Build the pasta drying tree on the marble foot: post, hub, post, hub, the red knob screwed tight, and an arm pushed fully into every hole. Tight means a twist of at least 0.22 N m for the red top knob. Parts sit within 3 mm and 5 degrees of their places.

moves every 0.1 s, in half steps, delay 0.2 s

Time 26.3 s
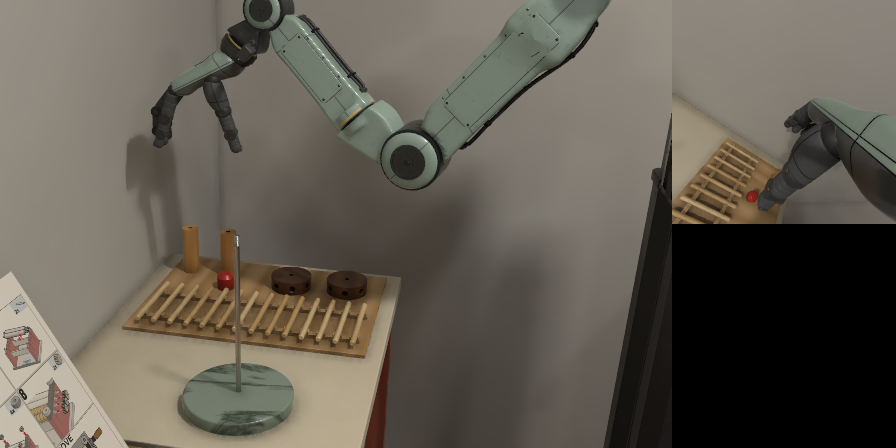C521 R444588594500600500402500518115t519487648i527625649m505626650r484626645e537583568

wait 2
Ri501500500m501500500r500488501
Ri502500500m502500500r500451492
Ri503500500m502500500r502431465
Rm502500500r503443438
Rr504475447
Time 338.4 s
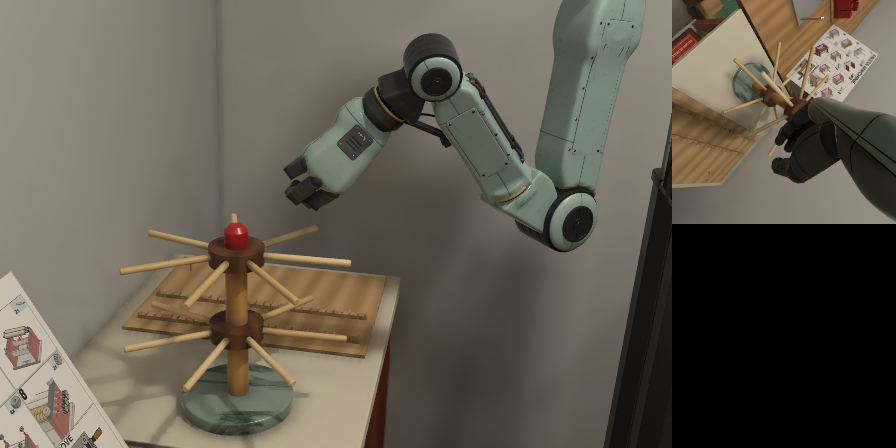C521 R494586538457550575443550434021t519536648i531576650m508575650r487548579e589597541

R500500498
hold
R499500504500500502500
R489504528493512504500
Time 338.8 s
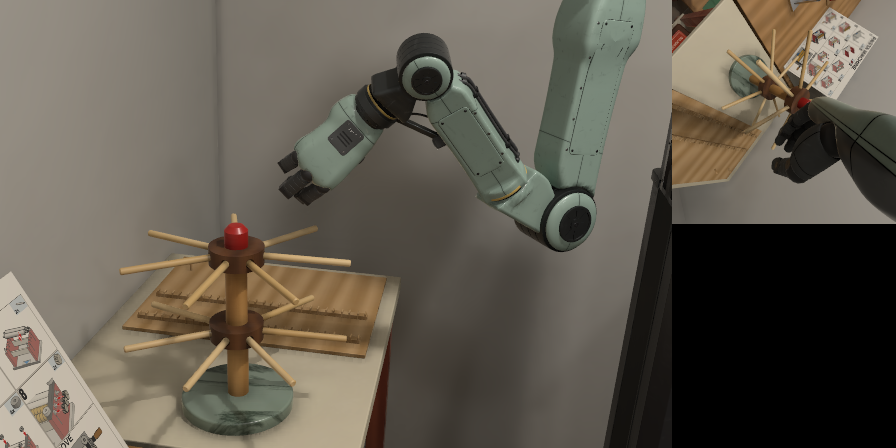C521 R494586541460551576439547436021t519536649i531576650m508575650r487548579e589597542

R479510553487526509500
R473514561485532513500
R475516562485532513500
R478516558485532513500
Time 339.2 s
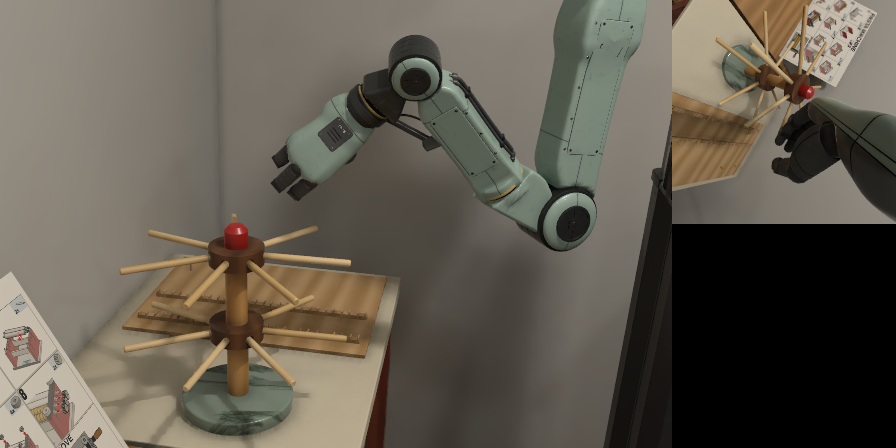C521 R491588548467554578429540442021t519536649i531576650m508575650r487548579e589597542

R479516555485530513500
R479518553485530513500
R480518551485532513500
R482520549485532513500
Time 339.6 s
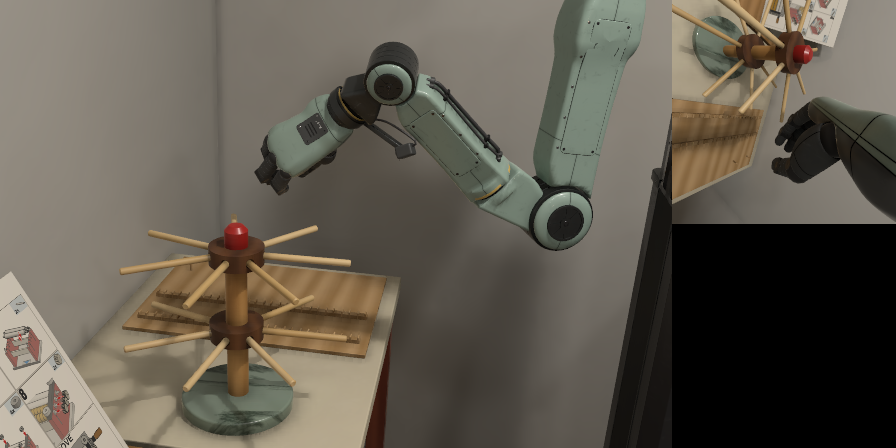C521 R486592562482562576412525459021t519536649i531576650m508575650r487548579e588597543

R483518545485532513500
R484518541485532513500
R484518539484532515500
R486516540487532513500
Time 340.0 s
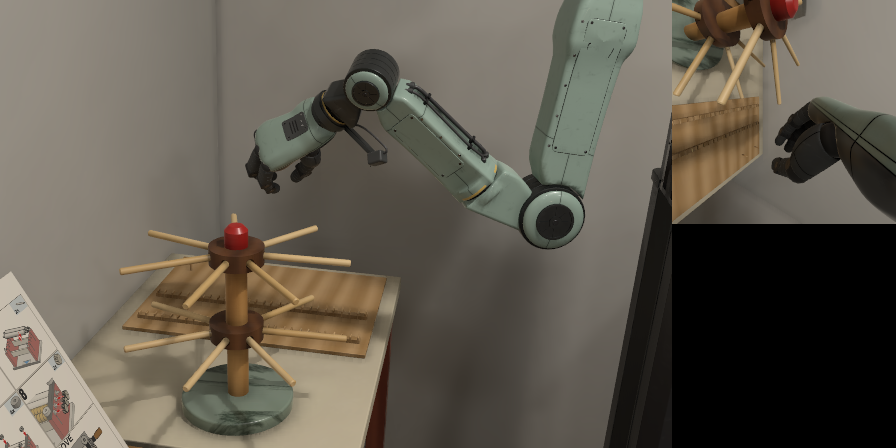C521 R483596571493569572404514477021t519536649i531576650m508575650r487548579e586597544

R487516538487530513500
R487516536485530513500
R489516536485532513500
R490514535485532513500
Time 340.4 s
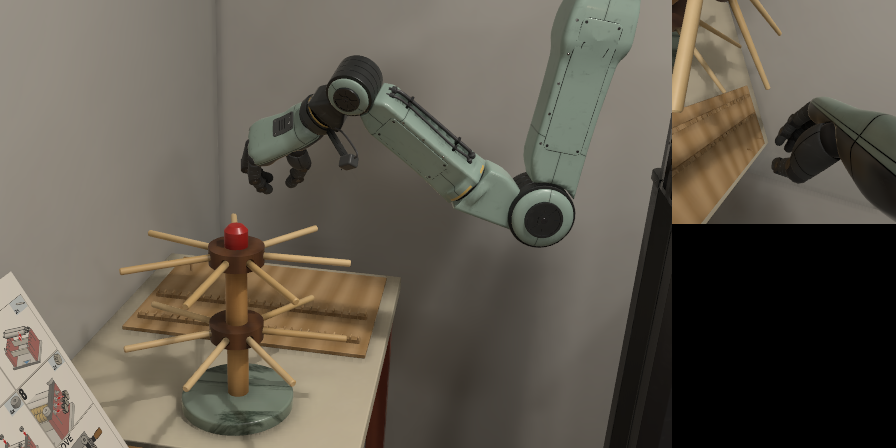C521 R480601580503578562400502503021t519536649i531576650m508575650r487548579e582597545

R490514533485530513500
R491514531487532513500
R491516531487532513500
R493516531485530511500
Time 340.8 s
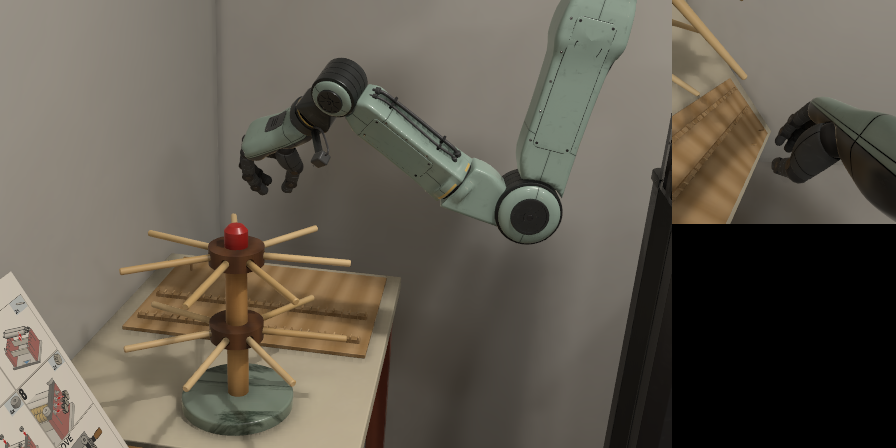C521 R478605587509586551404494527021t519536649i531576650m508575650r487548579e577596546

R493514529485530511500
R493512529485532513500
R493512529485532513500
R493514529485532513500
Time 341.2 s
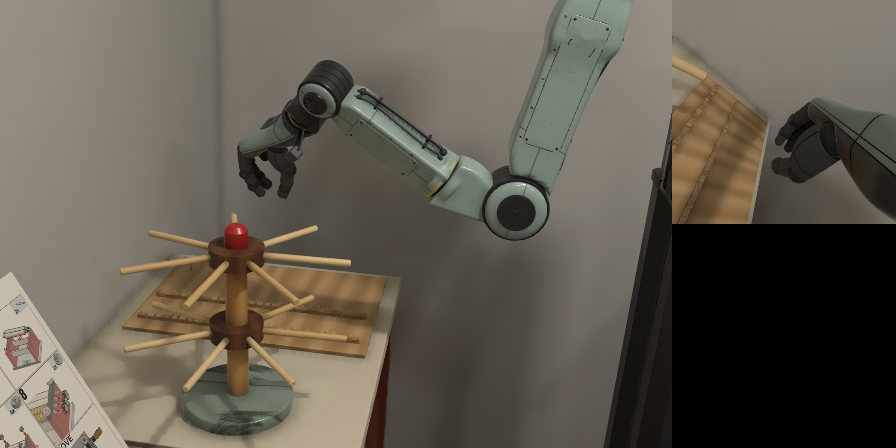C521 R476608593512592537414491550021t519536649i531576650m508575650r487548579e573595548

R493514527485532511500
R493512527487532511500
R496512526487530513500
R496514526485530513500
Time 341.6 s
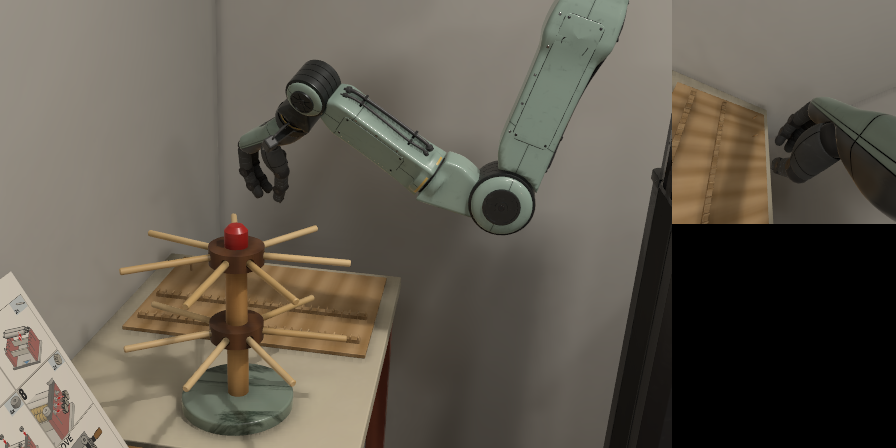C521 R475611599511597523430491571021t519536649i531576650m508575650r487548579e569594550

R496514526485532511500
R496514526485532511500
R496512526485532511500
R497510522487528511500
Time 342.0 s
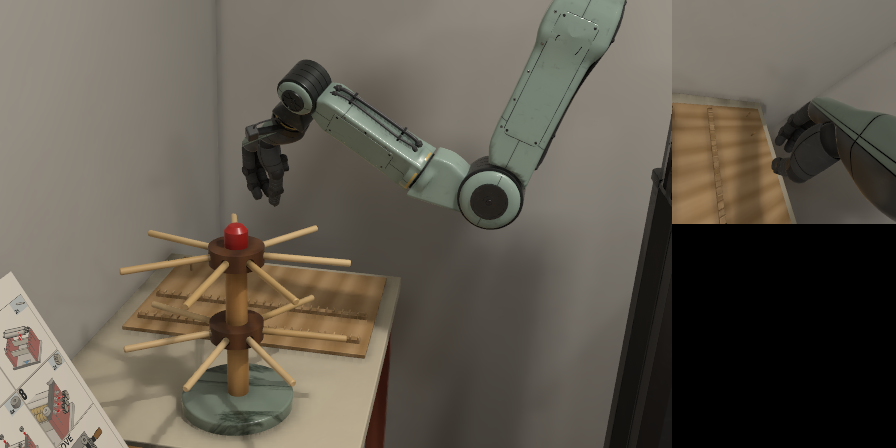C521 R474615604506599509450495586021t519536649i531576650m508575650r487548579e565593553

R500510516489524510500
R500504510493514504500
R499500504498504501500
hold
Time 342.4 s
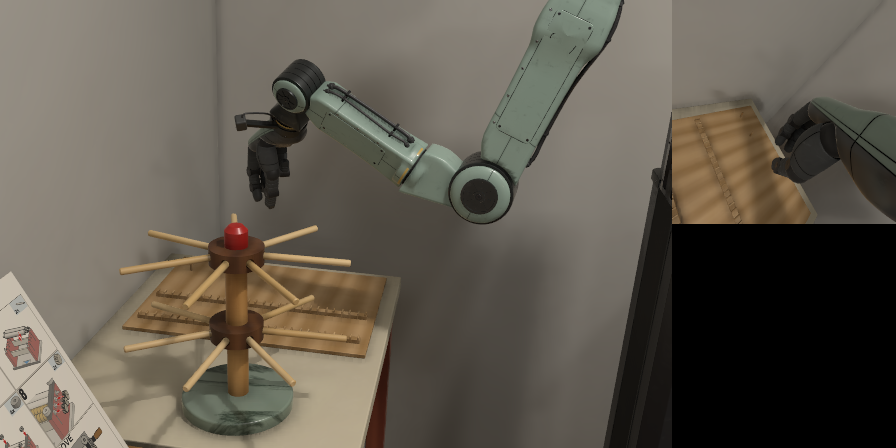C521 R473617608500600500466500594021t519536649i531576650m508575650r487548579e563592555

hold
hold
hold
hold
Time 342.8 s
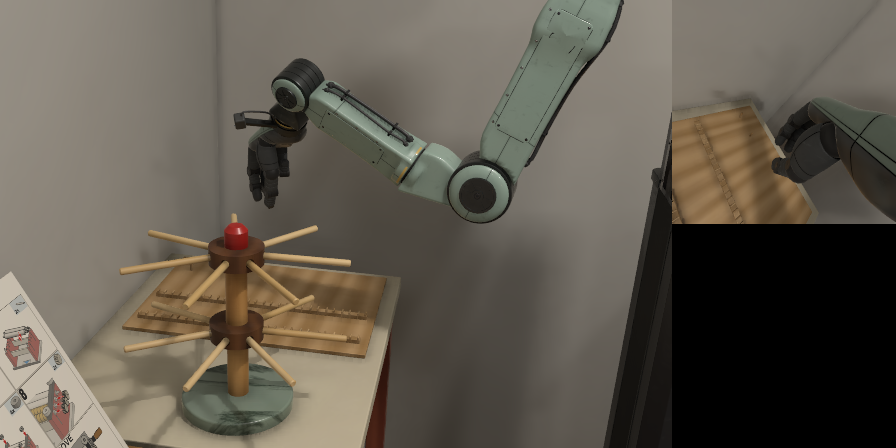C521 R473617608500600500466500594021t519536649i531576650m508575650r487548579e563592555

hold
hold
hold
hold
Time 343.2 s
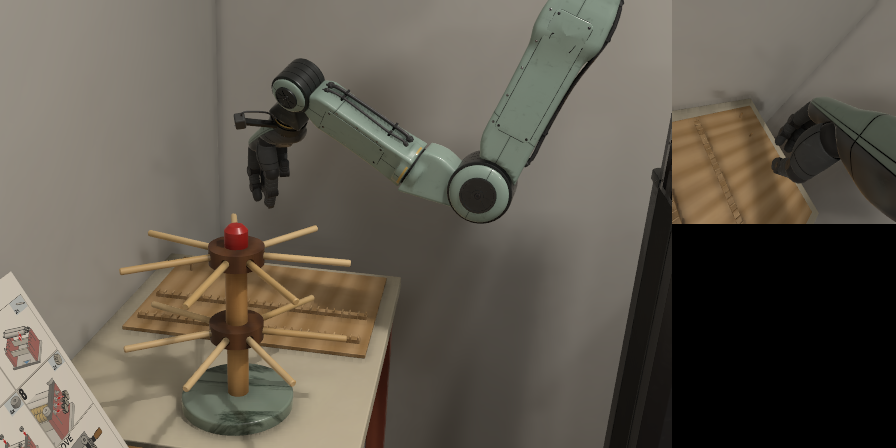C521 R473617608500600500466500594021t519536649i531576650m508575650r487548579e563592555

hold
hold
hold
hold
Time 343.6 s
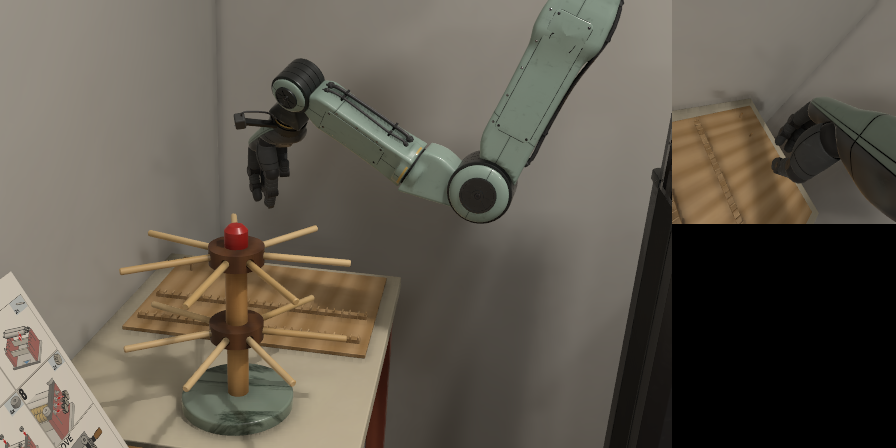C521 R473617608500600500466500594021t519536649i531576650m508575650r487548579e563592555

done
